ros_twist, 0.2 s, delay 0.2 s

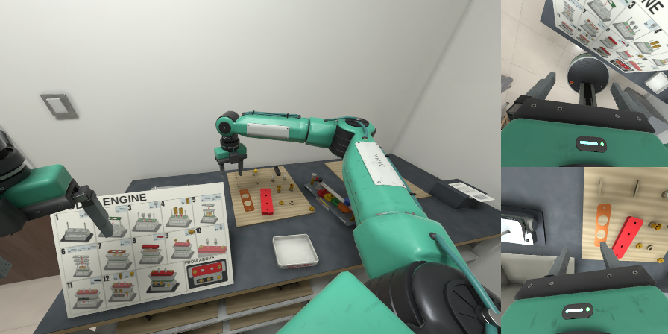R 632 -275 165, 1 1 -100, -12 -99 -1, 60. L 411 123 317, 0 0 -100, 0 -100 0, 110. Base. Head -32 33. Camera 130 -48 558, 71 -44 -55, -53 -85 0

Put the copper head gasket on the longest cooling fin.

right_twist: {linear: {x: -0.028, y: -0.063, z: -0.205}, angular: {x: -0.01, y: 0.00, z: -0.18}}
right_gripper: {position: 0.060}
left_twist: {linear: {x: -0.001, y: -0.004, z: 0.001}, angular: {x: 0.00, y: 0.00, z: 0.00}}
left_gripper: {position: 0.110}
cmd_vel: {linear: {x: 0.000, y: 0.000}, angular: {z: 0.00}}
head: {pan: 0.00, tilt: 0.00}
